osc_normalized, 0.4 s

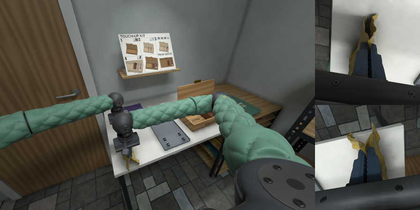R 548 -172 126, 0 0 -100, 18 98 0, 2. L 747 -209 127, 0 0 -100, -18 -98 0, 2. Base. Head -35 32. Camera 138 -57 682, 69 -48 -54, -57 -82 0

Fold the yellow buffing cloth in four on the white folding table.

[-0.025, 0.117, 0.099, -0.001, -0.001, 0.012, 0.99, -0.025, 0.118, 0.096, 0.000, 0.000, 0.000, 1.00, 0.000, 0.000, -0.001, 0.000, 0.000]
